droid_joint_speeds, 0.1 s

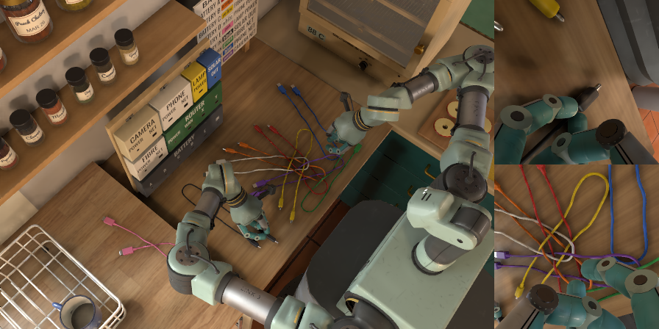R joints 93 74 -98 144 -136 81 25, 384 -266 114, 38 19 -90, -81 -40 -43, 21, tips 0 28 102, 12 7 147, -12 7 147. L joints 82 16 -106 84 -90 102 -144, 366 40 15, -63 -5 -77, -77 -7 63, 14, tips 0 -27 100, 8 -3 145, -8 -4 145. Torso joints 384. Base. Camera 148 435 1333, 27 -36 -89, -77 -64 2

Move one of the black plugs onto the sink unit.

[0.00, 0.00, 0.00, 0.00, 0.00, 0.00, 0.00, 0.85, 0.000, 0.000, 0.000, 0.000, 0.000, 0.000, 0.000, 0.000, 0.000, 0.07, 0.03, 0.03, 0.09, 0.03, 0.04, 0.05, 1.00, 0.000, 0.000, 0.000, 0.000, 0.000, 0.000, 0.000, 0.000, 0.000, 0.000, 0.000, 0.000, 0.00]
